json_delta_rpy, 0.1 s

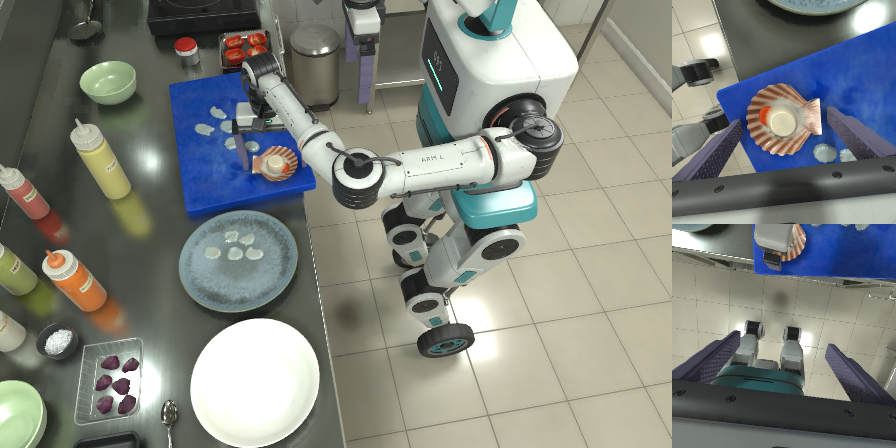R 301 -46 240, 0 0 -100, 0 -100 0, 128. L 498 -15 43, 0 0 -100, 100 -9 0, 126. Camera 486 762 885, -10 -56 -82, -99 17 0

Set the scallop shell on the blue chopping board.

{"left": {"position": {"x": -0.1, "y": -0.1, "z": 4.8}}}
